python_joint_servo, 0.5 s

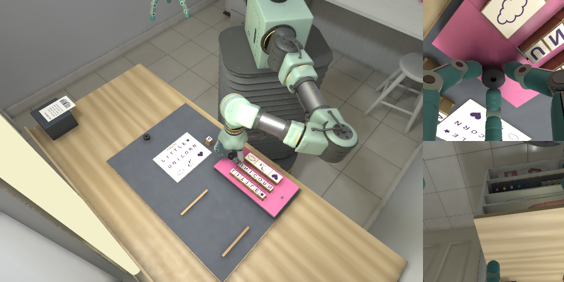R joints 111 36 -78 107 -118 137 114, 423 -158 237, 0 0 -100, 0 100 0, 142, tips 0 -82 147, 71 41 147, -71 41 147. L joints 97 100 -89 132 -126 119 105, 258 463 55, 1 0 -100, -40 92 0, 28, tips 0 22 146, 19 -12 147, -19 -11 146. Torso joints 258. Base. Camera 383 967 882, -6 -57 -82, -99 13 -1
right.servo_j([1.932, 0.625, -1.362, 1.860, -2.056, 2.391, 1.998])
right.gripper.move(0.142)
right.move_thumb(0.000, -0.082, 0.147)
right.move_index(0.071, 0.041, 0.147)
right.move_middle(-0.071, 0.041, 0.147)
left.servo_j([1.694, 1.754, -1.559, 2.306, -2.203, 2.069, 1.840])
left.gripper.move(0.028)
left.move_thumb(0.000, 0.022, 0.146)
left.move_index(0.019, -0.012, 0.147)
left.move_middle(-0.019, -0.011, 0.146)
torso.move(0.258)
base.move(0.000, 0.000, 0.000)

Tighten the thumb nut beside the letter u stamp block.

right.servo_j([1.927, 0.626, -1.359, 1.864, -2.059, 2.390, 2.000])
left.servo_j([1.746, 1.752, -1.623, 2.306, -2.219, 2.071, 2.842])
left.gripper.move(0.019)
left.move_thumb(0.000, 0.018, 0.146)
left.move_index(0.015, -0.009, 0.147)
left.move_middle(-0.015, -0.009, 0.146)
torso.move(0.259)
